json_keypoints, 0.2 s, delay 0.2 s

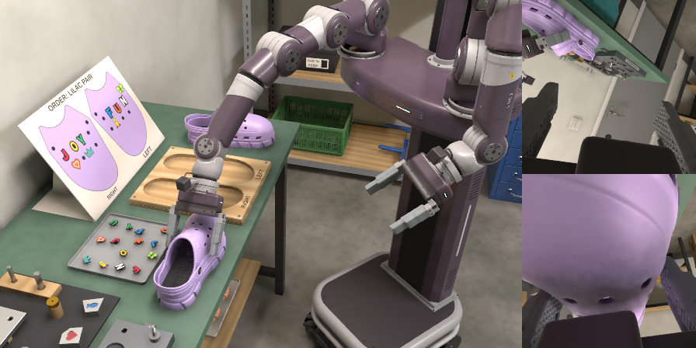R 704 9 68, 50 44 -75, -66 75 -1, 94. L 398 277 224, 78 -30 -55, 22 95 -21, 94. Base. Camera 1048 849 903, -43 -69 -58, -84 54 -1
{"right": {"points": [643.9, -43.2, 157.9, 742.2, -33.6, 69.1, 666.7, 51.7, 67.7]}, "left": {"points": [304.5, 312.8, 289.3, 410.8, 331.1, 211.8, 385.9, 222.5, 235.7]}, "base": [0.0, 0.0, 0.000]}

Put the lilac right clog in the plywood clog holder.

{"right": {"points": [644.3, -41.8, 154.5, 727.1, -14.2, 65.7, 683.1, 35.4, 64.9]}, "left": {"points": [304.6, 312.7, 289.1, 411.0, 331.0, 211.8, 386.0, 222.4, 235.6]}}
